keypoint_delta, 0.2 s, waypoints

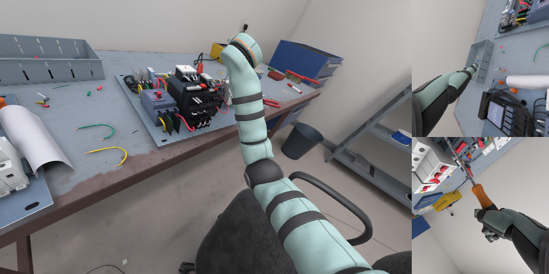R 158 66 557, 71 -16 69, -68 9 73, 0, tips 40 68 70, 16 36 56, 6 34 57. L -367 83 194, -22 96 -15, 28 -8 -96, 25, tips 47 -87 63, 22 -121 81, 3 -129 86. Base. Head -28 15. Camera 316, 16 65 74, 97 -24 0

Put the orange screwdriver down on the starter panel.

R493509509517497476521497479t494506494i500502494m500504492 L500501502501499499501500499t501500500i500500500m500500500 B500500500 E500501
